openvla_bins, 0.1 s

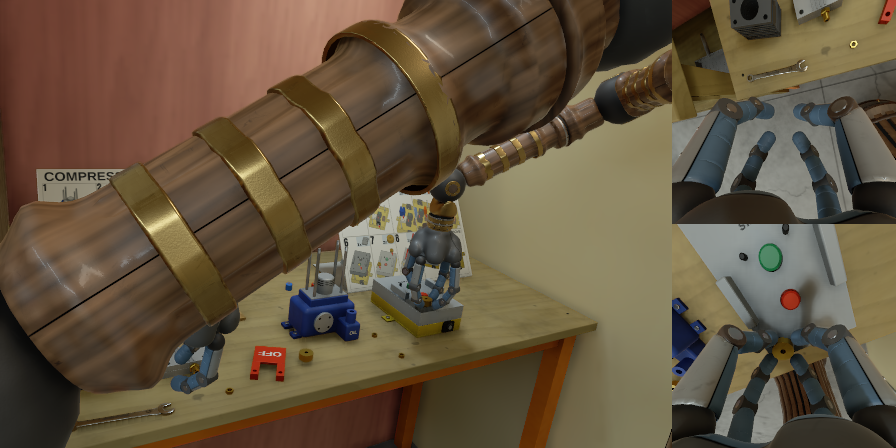R 219 179 1244, -11 95 30, 73 28 -62, 32, tips 0 -25 179, 27 0 179, 0 27 179, -26 0 179. L -246 202 743, -44 76 48, 53 -21 82, 43, tips 0 31 178, 31 0 179, 0 -31 179, -31 0 179. Camera 601, 11 -95 -29

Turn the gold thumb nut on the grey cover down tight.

128 128 128 131 106 121 29 128 130 126 124 128 126 128 124 126 132 128 125 128 128 128 128 128 128 56 128 128 128 128 128 128 128 128 128 128 128 128
